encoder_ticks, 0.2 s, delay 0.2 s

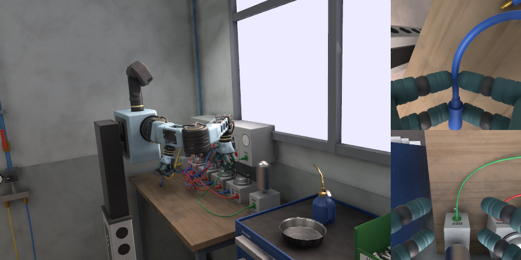R joints 77 87 -75 132 92 -93 -45, 344 -313 254, -2 0 -100, 0 100 0, 46, tips 19 -31 115, 19 31 115, -19 31 115, -19 -31 115. L joints 68 69 -102 136 76 -79 -84, 229 213 101, -30 0 -96, 85 46 -26, 1, tips 19 8 107, 19 -10 107, -19 -12 106, -19 12 107. Torso joints 826. Base. Camera -325 -1436 674, 42 89 -17, 90 -44 -7
2929,3038,1195,3550,3096,990,1537,46,19,-31,115,19,31,115,-19,31,115,-19,-31,115,2816,2830,883,3596,2914,1145,1093,1,19,8,107,19,-10,107,-19,-12,106,-19,12,107,826,0,0,2048

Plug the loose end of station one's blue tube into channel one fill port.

2929,3037,1195,3550,3095,989,1538,45,19,-31,115,19,31,115,-19,31,115,-19,-31,115,2931,3055,1012,3608,2992,1098,1229,0,19,-9,91,19,14,81,-19,10,83,-19,-10,82,826,0,0,2048
